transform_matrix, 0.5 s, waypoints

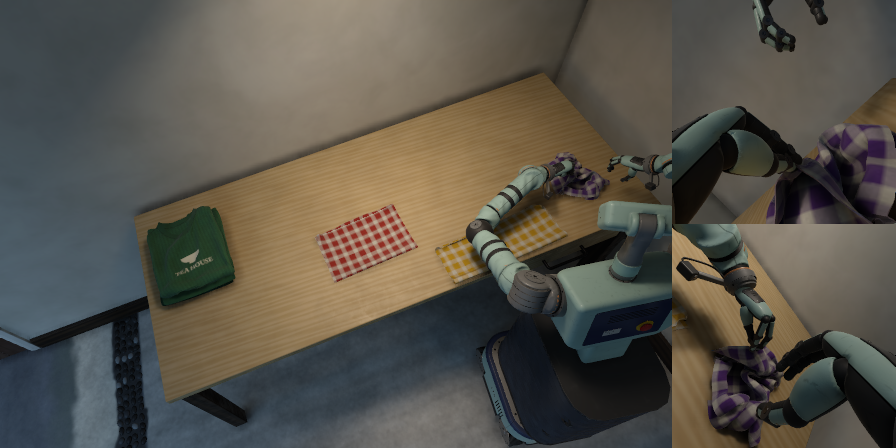R 479 -240 985, 13 7 -99, 88 45 15, 38, tips 12 14 105, 18 65 105, 4 65 105. L 581 -152 889, 15 -61 -77, -20 75 -63, 0, tips 11 -39 104, 18 -39 105, 3 -41 107. Base. Camera -332 757 2394, 51 -1 -86, -18 -98 -9
right matrix: -0.460 0.879 0.129 0.479 0.888 0.455 0.068 -0.240 0.001 0.146 -0.989 0.985; gripper: 0.038; thumb: 0.012 0.014 0.105; index: 0.018 0.065 0.105; middle: 0.004 0.065 0.105
left matrix: -0.969 -0.195 0.151 0.581 -0.247 0.749 -0.614 -0.152 0.007 -0.633 -0.775 0.889; gripper: 0.000; thumb: 0.011 -0.039 0.104; index: 0.018 -0.039 0.105; middle: 0.003 -0.041 0.107
base: 0.000 0.000 0.000

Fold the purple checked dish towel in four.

right matrix: -0.511 0.824 0.246 0.467 0.860 0.487 0.153 -0.236 0.006 0.289 -0.957 0.969; thumb: 0.013 0.014 0.105
left matrix: -0.964 -0.230 0.136 0.592 -0.267 0.816 -0.512 -0.135 0.006 -0.530 -0.848 0.943; thumb: 0.017 -0.070 0.088; index: 0.015 -0.019 0.092; middle: 0.005 -0.027 0.099
